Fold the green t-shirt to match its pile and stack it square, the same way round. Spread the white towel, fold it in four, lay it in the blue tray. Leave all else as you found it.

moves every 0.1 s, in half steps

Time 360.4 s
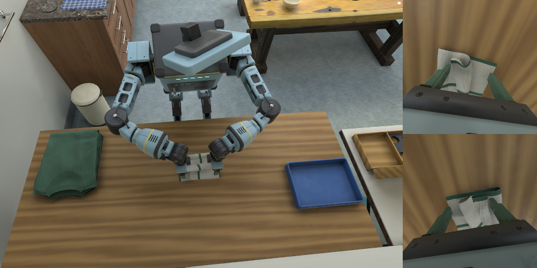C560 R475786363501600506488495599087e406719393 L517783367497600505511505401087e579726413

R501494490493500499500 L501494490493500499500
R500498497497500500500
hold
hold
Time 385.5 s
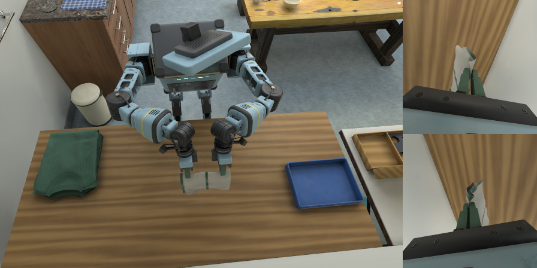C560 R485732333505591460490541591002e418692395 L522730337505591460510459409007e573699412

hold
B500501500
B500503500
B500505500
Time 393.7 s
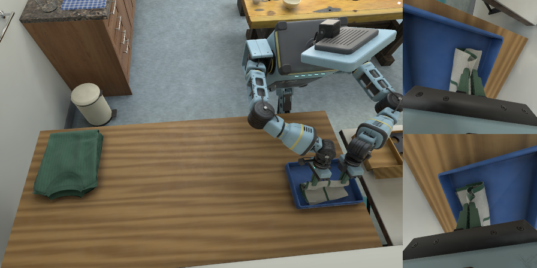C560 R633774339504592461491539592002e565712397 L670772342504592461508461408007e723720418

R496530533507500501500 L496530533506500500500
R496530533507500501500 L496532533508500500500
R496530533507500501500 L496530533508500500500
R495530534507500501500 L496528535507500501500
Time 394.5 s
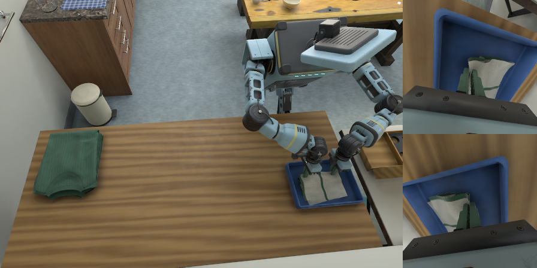C560 R631786353502596471491529595002e560718398 L669784357503596472509472405007e728727420

R497510517504500501500 L497508517506500500500
R497506509503500500500 L497504509
R500502503
hold
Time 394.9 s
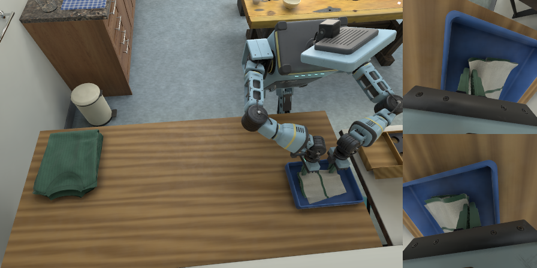C560 R631788357502597474491526596002e559718398 L668786360502597475509475404007e728728420

hold
hold
R500500503503500500500 L500500503503500500500
R500502506507500501500 L500500506507500501500
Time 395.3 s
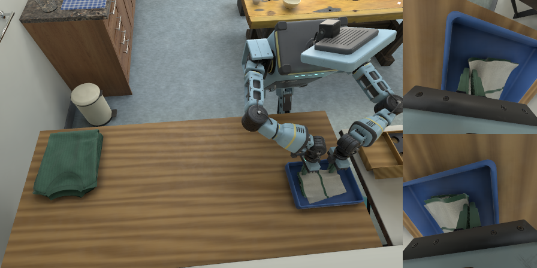C560 R631788357502597475491525596002e560718398 L668786360502597476509475403007e728728420

R500502508513500501500 L500500508511500500500
R499502510516500501500e506496500 L497502511516500501500
R497500509513500501500 L497500509513500501500
R500500506508500500500 L500500506507500501500
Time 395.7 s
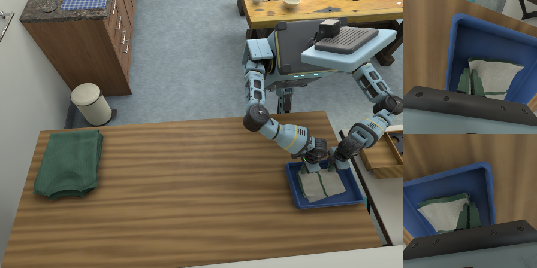C560 R631788359501599485491515598002e561718398 L668786363501599485509485402007e727728420

R501500504
hold
hold
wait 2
R499500499501500501511 L500500500503500500507
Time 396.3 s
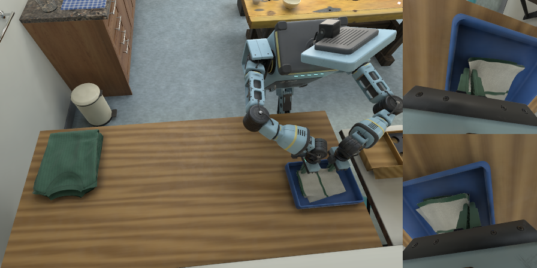C560 R631788359501599486491514599002e561718398 L668786363501599486509486401007e727728420

R500500500504500501517 L500500500506500500513
R500500500506500500500 L499500501507502501500
R500498500508500500503 L499498501507500501500
R499494501 L500494500506500500500
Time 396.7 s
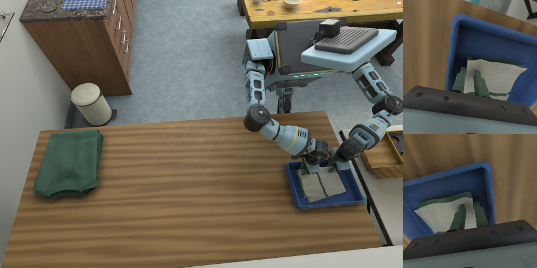C560 R631788359501600491491509599021e562719398 L668786363501600491509491401020e725728419

R500490503504500501500 L500488500506500500500
R499482504 L500482503
R500476503 L499476504500500500503
R500466503 L500466503
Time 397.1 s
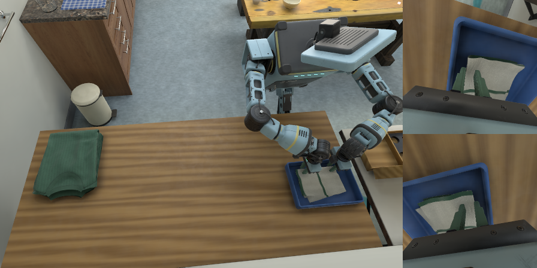C560 R631784360500600493491507599021e562717397 L668782363501600493509493401023e725726419

R499458501500500500509 L501458501500500500507e504472499
R494448500497500500500 L506448500497500500500
R491438497493500499515 L508438497493500499514
R489432492490500499500e482458504 L513432493490500499500
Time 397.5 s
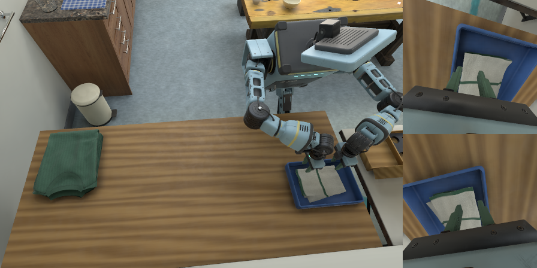C560 R630774360501600491491509599036e560711398 L668773363501600491509491401036e727720419

R486430486492500500513 L517430488492500500513
R487440487492500500500 L518440490492500500500
R487458490493500499500 L514458491493500499500
R491480494496500499500 L508480494496500499500
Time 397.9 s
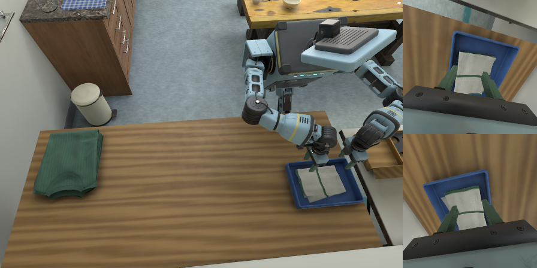C560 R627760357501599484491517598056e556704399 L672758361501599484509484402056e730714420

R497494497 L503494497
hold
hold
R503502491497500500496 L504496507500498500500
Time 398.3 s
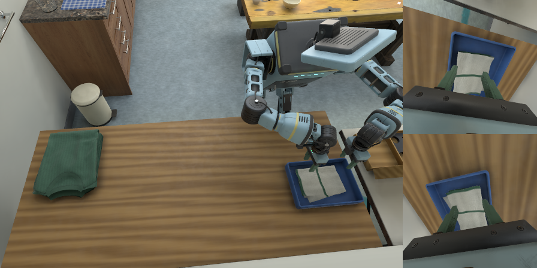C560 R626759357502599483491517598056e556704399 L673757361502599483509483402056e730713420

R505506477494498500486 L510490513499494501505
R508510463492498500500 L519482521499490501500
R511514455487498499491 L523478528499488501504
R512516450486498497500 L524478532496486501500e534482519
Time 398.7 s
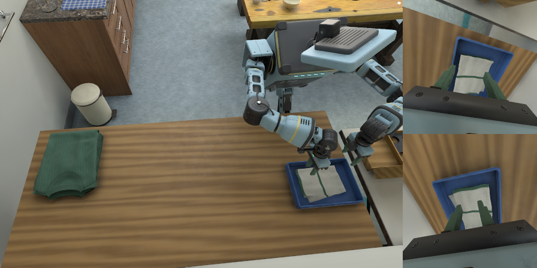C560 R628761349502597476490524597033e559706398 L676754366502598482516482403065e735712423

R512518450487498499490 L523478534497486503504e537486522
R511522452487500499500e523506497 L523478534497486503500
R511524452486500497494 L523480534499486501503
R511522452486498497500 L522480535499488501500
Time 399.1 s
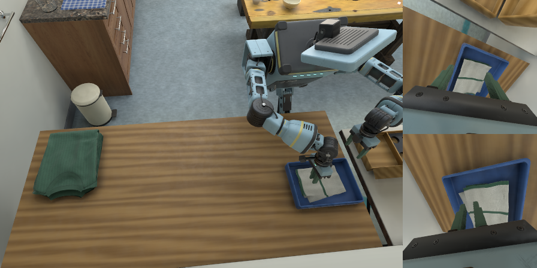C560 R631765339504594467490533594017e563708398 L681749373502598479526479406072e742709428

R509530456487498499495 L522484538499488501500
R511530457487500499500 L520482537497488503500
R509532459490500499496 L520484537497488503505
R509534462490500499500 L519486535499490501500
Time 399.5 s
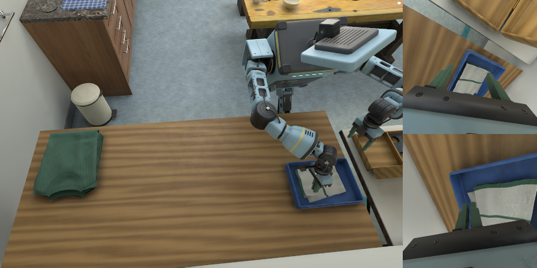C560 R633772329505591459489541590005e569713397 L686745381502597477535478409077e749708433

R508534463489502497494 L517486534499490501500
R508538466490500499500 L517488534499490501500
R508536469490500499500 L517490534499490501503
R508530477493500499500 L512492525500492503500
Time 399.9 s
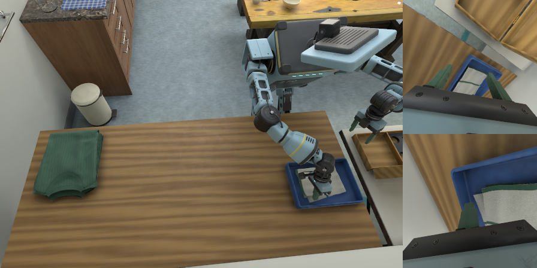C560 R635780322506588452489548587000e574719397 L690742389503597476542477412080e754707438

R503518486494500500500 L506494517
R500508494 L501498507500498500500
hold
hold
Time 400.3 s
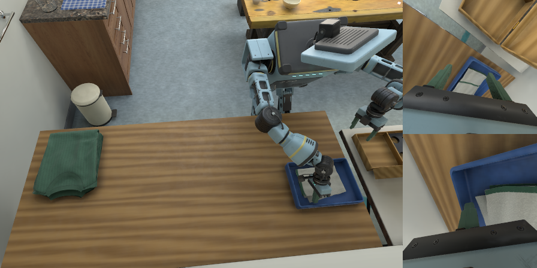C560 R635783320506587450489550586000e575721398 L690742391503597476545477414080e755707439

R500500500
hold
R500504500
R500508503
R501512504
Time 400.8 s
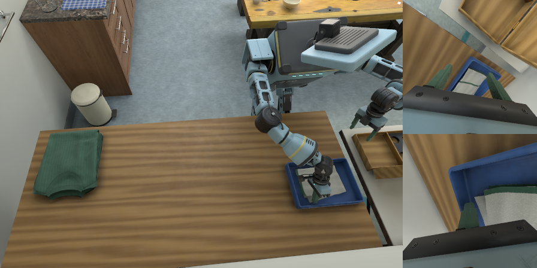C560 R635784320506587450489550586000e575721398 L690742391503597476545477413080e755707439

R500516506
R500518506
R500518503
R501518501
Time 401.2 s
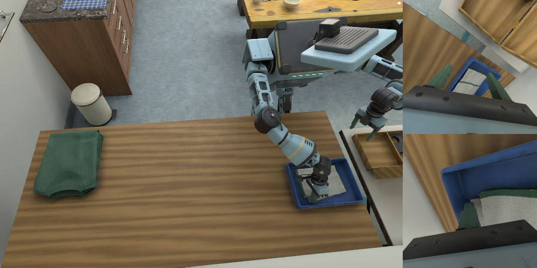C560 R635788321506587450489550586000e575723398 L690742391503597476545477413080e755707439

R500518500e503502500
R500514500
R500506500
R500506500
hold
